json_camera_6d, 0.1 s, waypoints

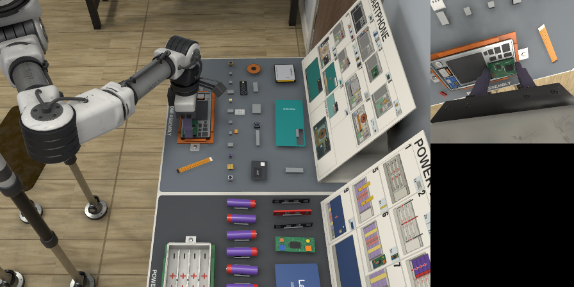R -66 -48 1192, 3 69 72, -3 72 -69, 54. Base. Camera 936, -4 -61 -79
{"arm": {"position": [-0.066, -0.048, 1.192], "rotation": [0.999, -0.002, -0.044, -0.029, 0.721, -0.692], "gripper": 0.054}, "base": [0.000, 0.000, 0.000]}

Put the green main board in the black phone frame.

{"arm": {"position": [-0.066, -0.047, 1.193], "rotation": [0.999, -0.003, -0.045, -0.029, 0.721, -0.692], "gripper": 0.057}, "base": [0.000, 0.000, 0.001]}
